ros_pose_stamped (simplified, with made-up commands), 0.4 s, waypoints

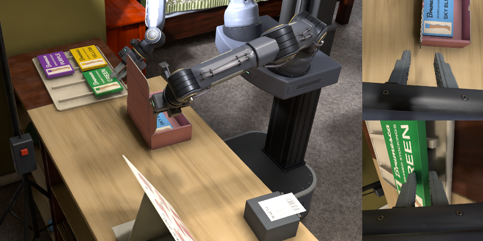R 566 -271 747, 77 -4 -64, -64 3 -77, 18. L 626 242 939, -6 -60 -80, -100 9 0, 34. Base. Camera 1226 1353 1870, -41 -68 -61, -87 49 4
right_pose: {position: {x: 0.5665, y: -0.2706, z: 0.7470}, orientation: {x: -0.624, y: 0.656, z: -0.308, w: 0.291}}
right_gripper: {position: 0.0185}
left_pose: {position: {x: 0.6260, y: 0.2422, z: 0.9393}, orientation: {x: 0.639, y: -0.700, z: 0.214, w: 0.237}}
left_gripper: {position: 0.0338}
base: {forward: 0.0000, left: 0.0000, turn_left: 0.000}

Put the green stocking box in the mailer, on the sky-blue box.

right_pose: {position: {x: 0.5745, y: -0.2705, z: 0.7800}, orientation: {x: -0.625, y: 0.656, z: -0.307, w: 0.291}}
right_gripper: {position: 0.0150}
left_pose: {position: {x: 0.6260, y: 0.2420, z: 0.9393}, orientation: {x: 0.639, y: -0.700, z: 0.214, w: 0.237}}
